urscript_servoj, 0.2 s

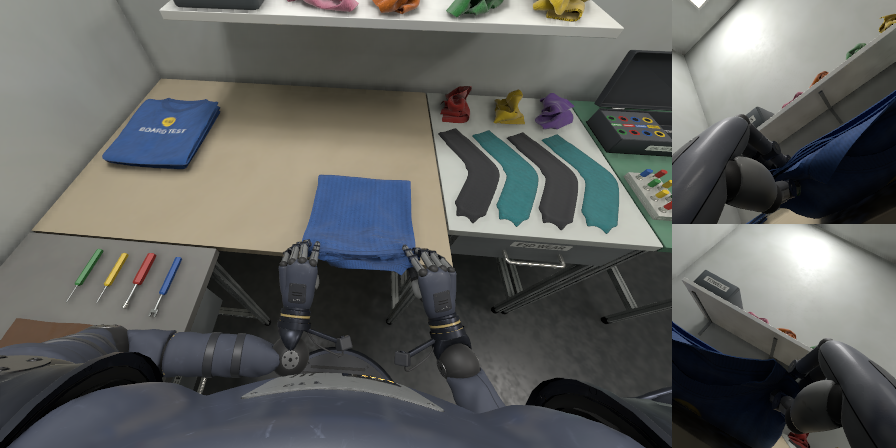R joints -38 16 -11 117 7 30 -2, 379 -146 76, 90 27 -35, 34 10 93, 0, tips 21 48 120, 21 63 129, 2 48 126, -13 47 122, -27 49 109. L joints 16 34 -90 112 -91 -87 103, 388 68 75, 93 -5 -36, -36 2 -93, 3, tips 15 -33 126, 21 -52 126, 1 -50 127, -13 -48 122, -28 -49 109. Torso joints 703. Base. Head 3 57. Camera 120 4 600, 54 3 -84, 5 -100 0
servoj([-0.6610, 0.2732, -0.1987, 2.0382, 0.1186, 0.5179, -0.0291]) # right
rq_move(255) # right
set_thumb([0.021, 0.048, 0.120]) # right
set_index([0.021, 0.063, 0.129]) # right
set_middle([0.002, 0.048, 0.126]) # right
set_ring([-0.013, 0.047, 0.122]) # right
set_little([-0.027, 0.049, 0.109]) # right
servoj([0.2748, 0.5961, -1.5718, 1.9571, -1.5845, -1.5206, 1.7958]) # left
rq_move(247) # left
set_thumb([0.015, -0.033, 0.126]) # left
set_index([0.021, -0.052, 0.126]) # left
set_middle([0.001, -0.050, 0.127]) # left
set_ring([-0.013, -0.048, 0.122]) # left
set_little([-0.028, -0.049, 0.109]) # left
set_torso([0.703])
set_base([0.000, 0.000, 0.0000])
set_head([0.0530, 1.0009])

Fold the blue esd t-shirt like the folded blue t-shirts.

servoj([-0.6494, 0.2757, -0.1905, 2.0752, 0.1243, 0.4421, -0.0270]) # right
set_thumb([0.020, 0.069, 0.108]) # right
set_index([0.019, 0.031, 0.116]) # right
set_middle([0.005, 0.036, 0.119]) # right
servoj([0.2897, 0.6022, -1.5550, 1.9897, -1.5437, -1.4967, 1.7613]) # left
rq_move(255) # left
set_thumb([0.020, -0.074, 0.106]) # left
set_index([0.019, -0.029, 0.116]) # left
set_middle([0.006, -0.037, 0.120]) # left
set_ring([-0.012, -0.047, 0.121]) # left
set_base([0.000, 0.000, 0.0001])
